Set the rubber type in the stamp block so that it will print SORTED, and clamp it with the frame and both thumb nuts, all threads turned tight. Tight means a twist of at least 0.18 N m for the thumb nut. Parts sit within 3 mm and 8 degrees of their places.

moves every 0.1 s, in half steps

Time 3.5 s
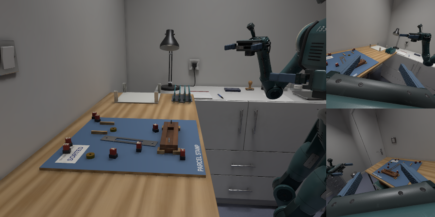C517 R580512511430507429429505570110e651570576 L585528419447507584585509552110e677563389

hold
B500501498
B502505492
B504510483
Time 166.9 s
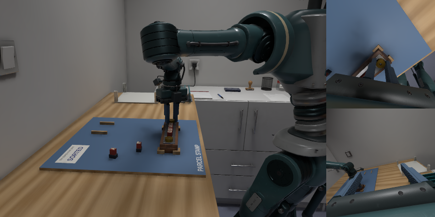C517 R571512537400507498498505600110e668570533 L509580469499600501588500547024e499505397

L500500500500608500500
L500500500500608500500
L500500500500610500500
L500500500500608500500
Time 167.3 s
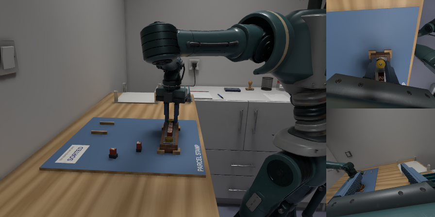C517 R571512537400507498498505600110e668570533 L509580469499600500590501456024e499505397

L500500500500608500500
L500500500502610501500
L500500500502610501500
L500500500499610502500
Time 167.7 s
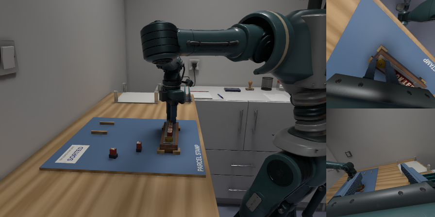C517 R571512537400507498498505600110e668570533 L509580469499600501529501404024e500505397

L500500500499608502500
L500500500500608500500
L500500500500610500500
L500500500500608500500
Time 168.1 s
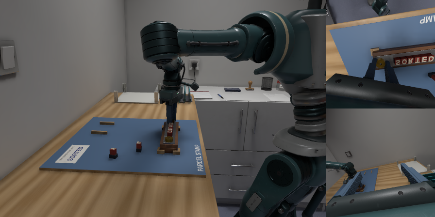C517 R571512537400507498498505600110e668570533 L509580469499600501449500414023e499505397

L500500500500610500500
L500500500500608500500
L500500500499610502500
L500500500499584502500
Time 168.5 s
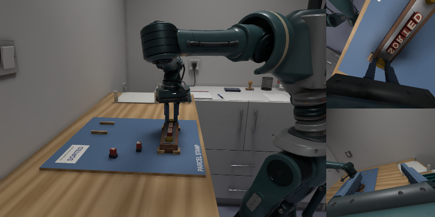C517 R571512537400507498498505600110e668570533 L509580469499600501402499481023e499505397

L500500500500540500500
hold
hold
L500500500500500500509
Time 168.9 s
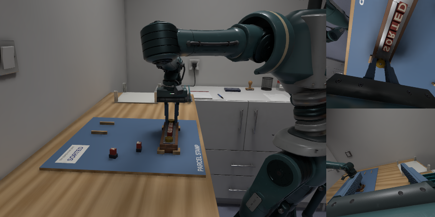C517 R571512537400507498498505600110e668570533 L509580469499600501400499498023e499505397

hold
hold
hold
L500500500500492500500
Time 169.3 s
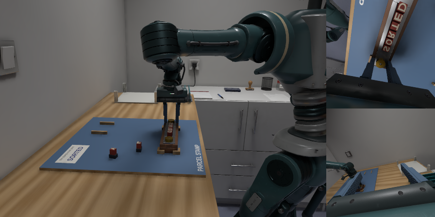C517 R571512537400507498498505600110e668570533 L509580469499600501400499498032e499505397

L500500500500454500500
L500500500500412500500
L500500500500394500500
L500500500500392500500
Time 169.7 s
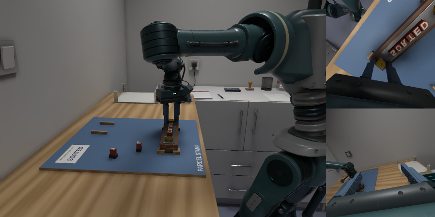C517 R571512537400507498498505600110e668570533 L509580469499600501416499446032e499505397

L500500500500392500500
L500500500501392498500
L500500500501392498500
L500500500500390500500
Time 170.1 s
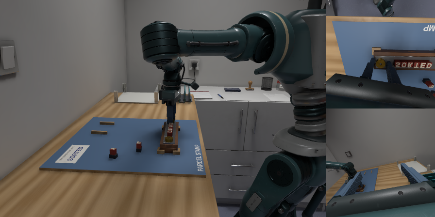C517 R571512537400507498498505600110e668570533 L509580469499600501483501401032e499505397

L500500500500392500500
L500500500500394500500
L500500500500392500500
L500500500500390500500
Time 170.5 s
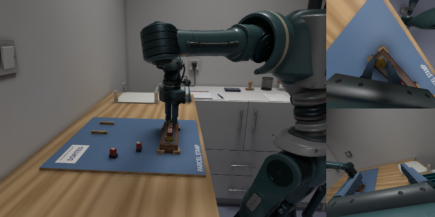C517 R571512537400507498498505600110e668570533 L509580469499600501561501421032e499505397

L500500500500392500500
L500500500500392500500
L500500500500394500500
L500500500500392500500
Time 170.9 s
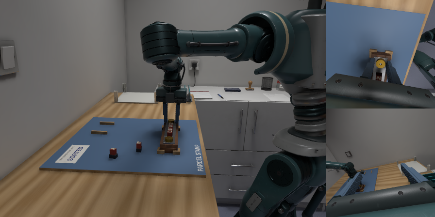C517 R571512537400507498498505600110e668570533 L509580469499600500598501481032e499505397

L500500500500394500500
L500500500500392500500
L500500500500390500500
L500500500500392500500
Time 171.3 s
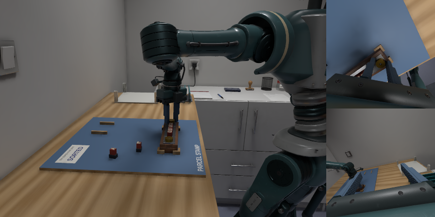C517 R571512537400507498498505600110e668570533 L509580469499600500574500568032e499505397

L500500500500394500500
L500500500500392500500
L500500500500392500500
L500500500500392500500
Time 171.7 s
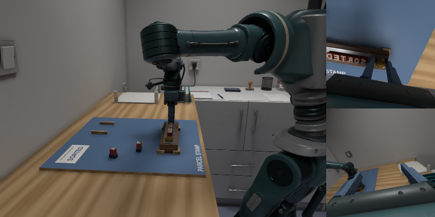C517 R571512537400507498498505600110e668570533 L509580470499600501501499600032e499505397

L500500500500392500500
L500500500500398500500
L500500500500438500500
hold
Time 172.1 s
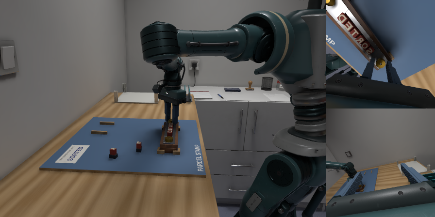C517 R571512537400507498498505600110e668570533 L509580470499600501438499578032e499505397

hold
L500500500500500500488
hold
hold
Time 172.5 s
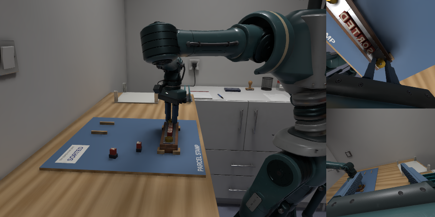C517 R571512537400507498498505600110e668570533 L509580469499600501437499578024e499505397

hold
L500500500500508500500
L500500500500544500500
L500500500500580500500
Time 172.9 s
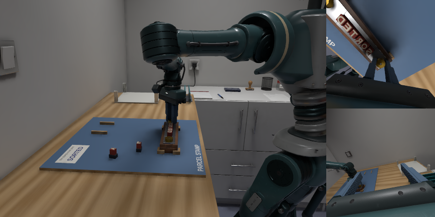C517 R571512537400507498498505600110e668570533 L509580469499600501449499586024e499505397

L500500500500598500500
L500500500500600500500
L500500500500600500500
L500500500500600500500
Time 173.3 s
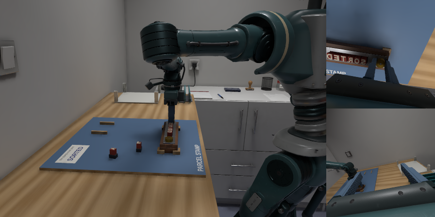C517 R571512537400507498498505600110e668570533 L509580469499600501521500598024e499505397

L500500500500602500500
L500500500500602500500
L500500500500602500500
L500500500500600500500
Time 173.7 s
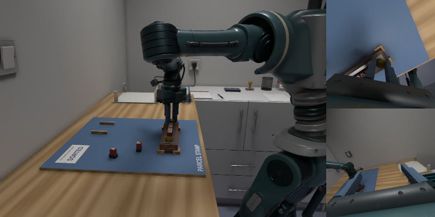C517 R571512537400507498498505600110e668570533 L509580469499600500584500554024e499505397

L500500500500600500500
L500500500500602500500
L500500500502602501500
L500500500502602501500
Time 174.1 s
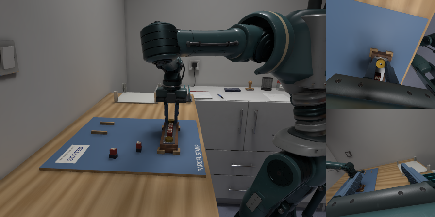C517 R571512537400507498498505600110e668570533 L509580469499600500600501490024e499505397

L500500500499602502500
L500500500499600502500
L500500500500602500500
L500500500500600500500
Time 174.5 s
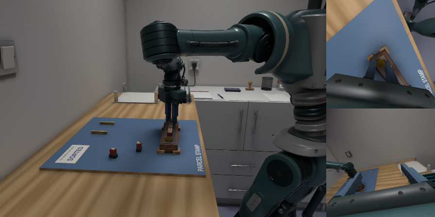C517 R571512537400507498498505600110e668570533 L509580469499600501556501417024e499505397

L500500500500600500500
L500500500500600500492
L500500500500594500500
L500500500500586500500
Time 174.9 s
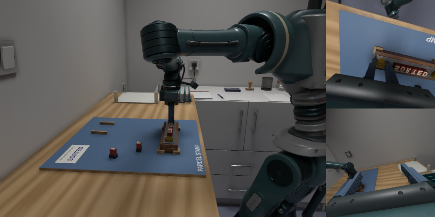C517 R571512537400507498498505600110e668570533 L509580469499600501494501400024e499505397

L500500500500570500500
L500500500500554500500
L500500500500542500500
L500500500500534500500
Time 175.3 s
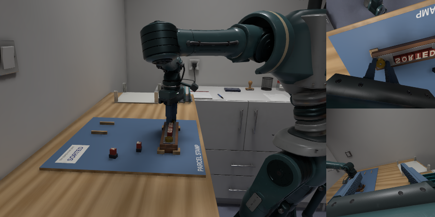C517 R571512537400507498498505600110e668570533 L509581469499600501444500417024e499505397

L500500500500520500500
hold
hold
L500500500500508500500
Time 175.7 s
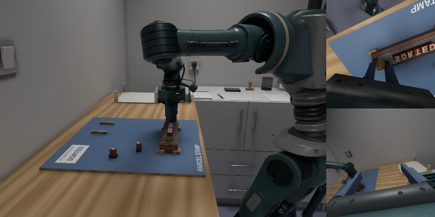C517 R571512537400507498498505600110e668570533 L509581469499600501437500422024e499505397

L500500500500518500500
L500500500499520502500
L500500500499520502500
L500500500500522500500
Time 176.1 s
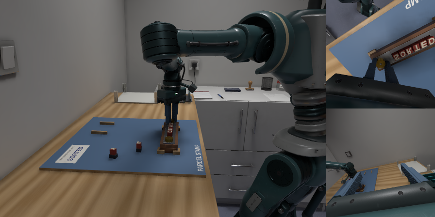C517 R571512537400507498498505600110e668570533 L509580469499600501427500431024e499505397

L500500500500522500500
L500500500500522500500
L500500500500522500500
L500500500500518500500
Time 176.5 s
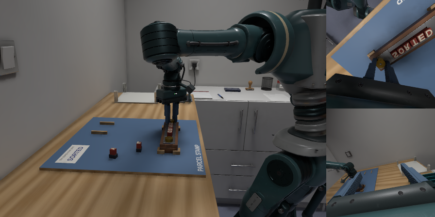C517 R571512537400507498498505600110e668570533 L509581469499600501418500443024e499505397

L500500500500496500500
hold
hold
hold
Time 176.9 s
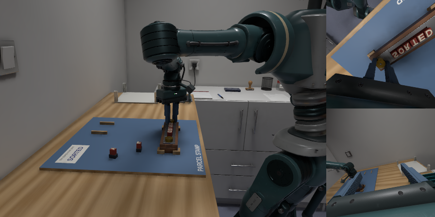C517 R571512537400507498498505600110e668570533 L509581469499600501419500442023e499505397

L500500500500500500504
L500500500500500500515
hold
hold
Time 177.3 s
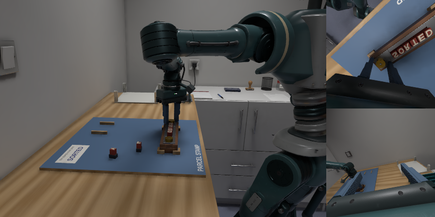C517 R571512537400507498498505600110e668570533 L509581469499600501419500442038e499505397

hold
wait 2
L500486500
L500472500
L500458500500496500500
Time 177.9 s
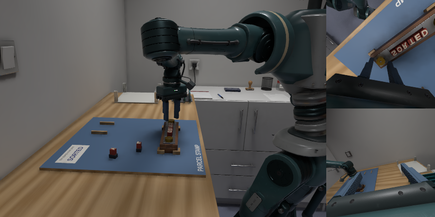C517 R571512537400507498498505600110e668570533 L509576469499600501419500442038e500503397

L500450500501492503506
L497458503502482507500
L492472504503472511508
L492480504505468512500
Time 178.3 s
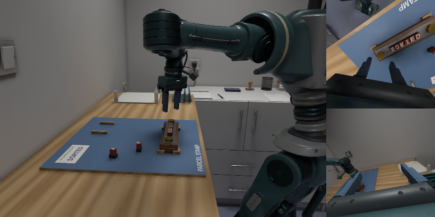C517 R571512537400507498498505600110e668570533 L508568470493600502430497429050e500499396

L491480503507466513505
L491480503507466513500
L491482503506464514506
L492482506508464513500
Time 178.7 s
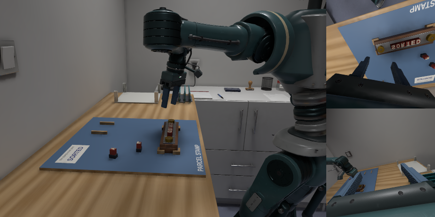C517 R571512537400507498498505600110e668570533 L506564471482598505452495412061e501498396

L490482505511466512506
L491480503511466512500
L492482504511466512505
L492482504513466512500
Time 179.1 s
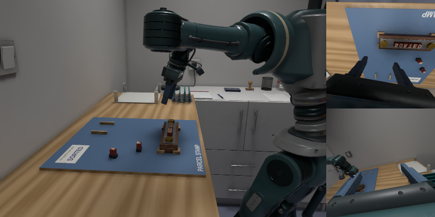C517 R571512537400507498498505600110e668570533 L504559472471596507477500403072e501498396

L491482503513466512506
L491480503515466513500
L492482506515468511500
L492486506512474508500
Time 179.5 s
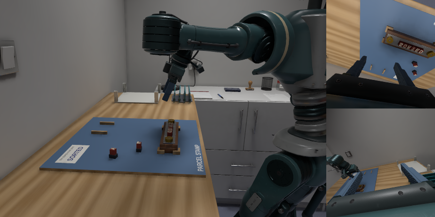C517 R571512537400507498498505600110e668570533 L502555473461592510501511401078e500500396

L492490504507482504500
L495496503503492503500
L497498501502498501503
hold
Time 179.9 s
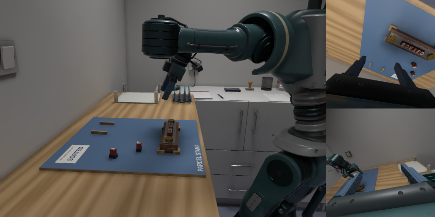C517 R571512537400507498498505600110e668570533 L501554474459591510507514401081e500502397

L500500500500500500500
hold
hold
hold
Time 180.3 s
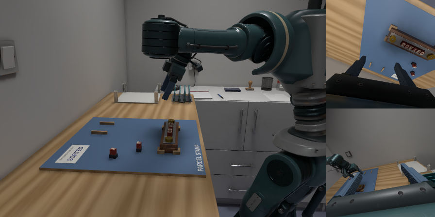C517 R571512537400507498498505600110e668570533 L501554474459591510507514401081e500502397

hold
hold
hold
hold
